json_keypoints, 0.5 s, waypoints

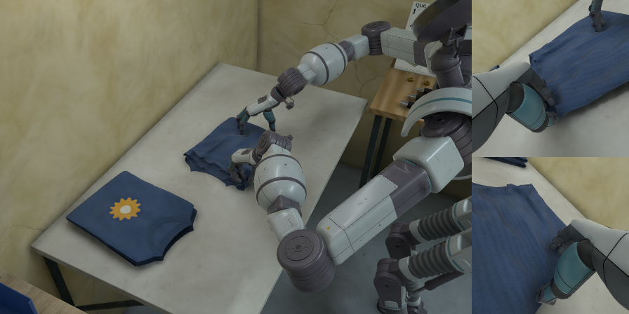R 728 -84 825, 2 1 -100, 94 34 3, 93, tips 22 2 154, 30 115 155, 6 115 154. L 653 185 826, 1 -1 -100, -99 15 -1, 15, tips 22 -41 153, 30 -75 154, 6 -76 154. Base. Camera 153 1284 1989, 33 -68 -66, -90 -43 -1
{"right": {"points": [725.4, -86.0, 945.1, 675.1, -103.8, 823.7, 781.1, -65.1, 826.6], "thumb": [21.6, 1.6, 153.7], "index": [29.9, 115.0, 154.6], "middle": [5.6, 114.8, 153.9]}, "left": {"points": [652.3, 185.4, 946.3, 636.2, 187.2, 826.2, 670.5, 182.1, 826.5], "thumb": [21.5, -40.6, 153.0], "index": [29.9, -75.4, 154.2], "middle": [5.7, -76.0, 154.0]}, "base": [0.0, 0.0, 0.000]}

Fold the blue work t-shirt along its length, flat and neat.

{"right": {"points": [726.5, -86.5, 938.2, 674.6, -104.6, 817.7, 779.8, -66.5, 818.6], "thumb": [21.8, 1.3, 153.7], "index": [29.9, 113.4, 155.1], "middle": [5.6, 113.9, 154.4]}, "left": {"points": [652.9, 185.4, 939.5, 636.4, 187.3, 819.3, 671.1, 182.1, 819.6], "thumb": [21.6, -40.3, 153.1], "index": [29.9, -75.6, 154.3], "middle": [5.7, -76.1, 154.0]}, "base": [0.1, 0.0, 0.000]}
